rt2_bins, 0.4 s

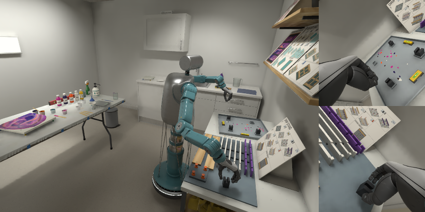R 232 -732 60, 0 0 -100, 99 -17 0, 42, tips 15 18 124, 21 75 125, 4 76 125. L 483 158 212, 0 0 -100, -95 32 0, 0, tips 14 -42 123, 21 -50 125, 4 -49 124. Base. Camera -107 -1458 738, -5 93 -36, 100 6 3

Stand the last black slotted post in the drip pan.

0 128 128 123 128 128 128 148 128 131 128 128 126 128 128 126 128 128 128 128 128 128 128 255 128 128 128 128 128 128 128 128 128 128 128 128
